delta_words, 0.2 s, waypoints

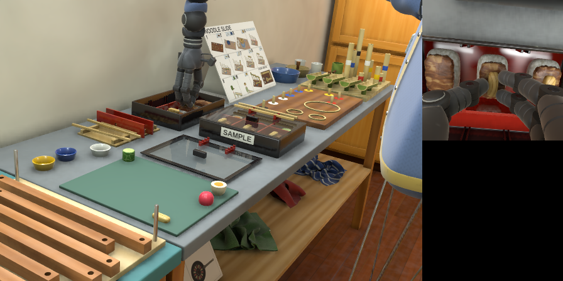R -37 455 1592, 0 100 0, -50 0 -86, 11, tips 0 -17 177, 15 17 178, -15 16 179. Camera 520, 3 35 94, 100 -8 0

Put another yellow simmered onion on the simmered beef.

R down 2 tipaway 0 open 6t500496500i500504500m500504500
